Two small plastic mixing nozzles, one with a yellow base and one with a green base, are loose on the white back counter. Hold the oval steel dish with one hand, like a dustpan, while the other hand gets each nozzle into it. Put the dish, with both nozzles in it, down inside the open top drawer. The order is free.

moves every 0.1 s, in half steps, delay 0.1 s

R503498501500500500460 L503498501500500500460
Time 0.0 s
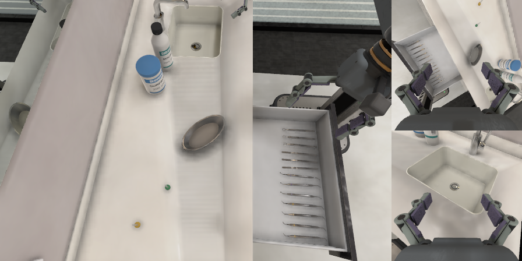C568 R525690473420550466457492590106e651672487 L553608298462590480417476550106e644585277

R502496496501496502460 L503502501500500500460
R501494487501492502460 L500510500500498500460
R500488474503482505460 L493524500498498501500
R500484455504472507460 L485542498497496502460
R499480446505468508460 L478554500497494502460
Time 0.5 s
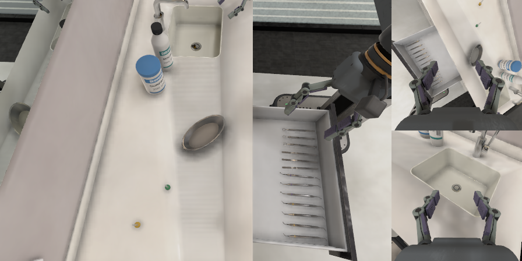C568 R525689469422548460450490586063e650672486 L552612298462590479416476550071e641590276

R499480446507468507471 L477556501498492504463e446608497
R499480451507468507500 L478554502498492504500e435628506
R501482450508466509500 L473558513500490507500e430642516
R500480443506462510500 L465566520501488509500e432630531
R501476435507458512500 L462574529502484511500e436634545
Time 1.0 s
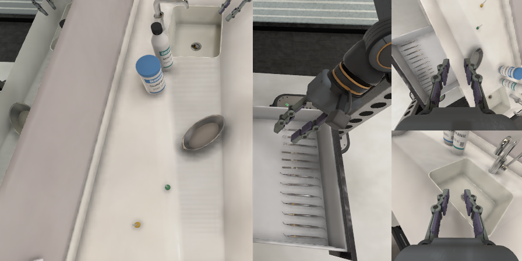C568 R524685457431547444431481570034e643673482 L545625299460588476414473544034e629614277

R501474431509456511500 L461574536505482511500
R500474429509454511500 L460574542506480513500
R500474429509454511500 L462572545507478515500
R501474431507454512500 L463572550507478515500
R502474432509456511500 L465570553509478514500
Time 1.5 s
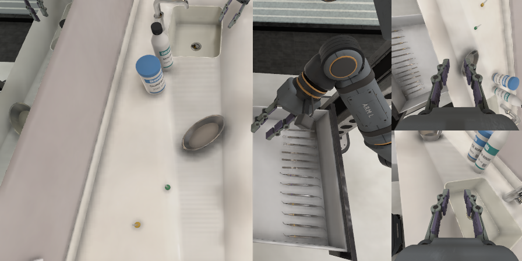C568 R524680441449546427414471541035e632672474 L535642308456586473412463530034e618642292

R502474432509456511500 L469572555509476514500
R501474431509454511500 L470572554507476515500
R501474431509454511500 L474574552504476517500
R501474431509454511500 L476576551501478516500
R502474432509456511500 L478576547495480515500
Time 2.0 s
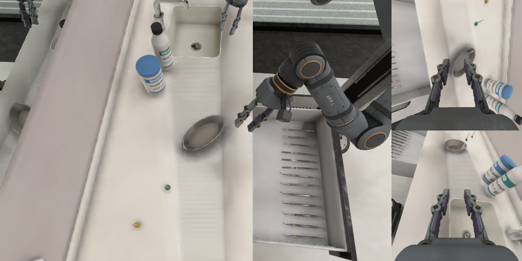C568 R523675426472548417408461508035e618666465 L528659319452582469413453512034e616663317

R502474432509456511500 L481578545491480515500
R502474432509456511500 L485580540482484513500
R502474432509454511500 L489578535475490513500
R502474432509456511500 L492570529470498512500
R502474432510456512500 L496560524467504511500
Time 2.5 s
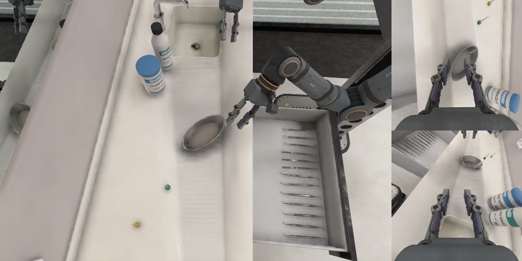C568 R523670411497553415414455475034e605656455 L525676328448572455416446509034e624675345

R502474432510456512500 L497548521469508508500
R501476435509458511500 L497538518473510505500
R501478445508464509500 L497526514477508505500
R502484458505474508500 L499518510483506504500
R504488476503484505500 L502508506489504502500
